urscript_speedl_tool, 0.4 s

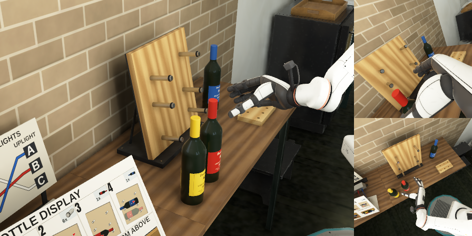R 190 602 1259, -88 47 9, 10 0 99, 136, tips 21 -15 175, 30 149 177, 6 149 178, -18 147 173, -39 140 149. Base. Camera 897, 1 47 88, 100 -2 0

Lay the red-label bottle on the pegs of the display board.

speedl(in_tool([-0.048, -0.023, 0.014, -0.15, 0.02, 0.08]), a=5)
rq_move(35)
set_thumb([-0.001, 0.037, 0.002])
set_index([0.000, -0.039, 0.002])
set_middle([0.000, -0.029, -0.001])
set_ring([0.000, -0.032, 0.000])
set_little([0.002, -0.029, 0.015])
set_base([0.000, 0.000, 0.000])
